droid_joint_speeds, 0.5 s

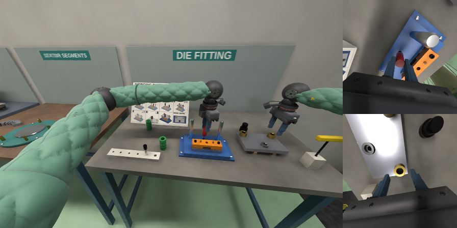R joints 111 67 -108 105 -82 89 120, 737 -463 94, 0 0 -100, 99 11 0, 55. L joints 94 21 -85 106 95 -95 -162, 674 -91 107, 0 0 -100, -92 -39 0, 23. Torso joints 537. Base. Camera 153 10 472, 86 14 -49, 16 -99 -1

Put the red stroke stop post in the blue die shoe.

[0.00, 0.00, 0.00, 0.00, 0.00, 0.00, 0.00, 0.50, -0.02, 0.00, -0.01, 0.01, -0.02, 0.01, 0.00, 1.00, 0.000, 0.000, 0.000, 0.000]
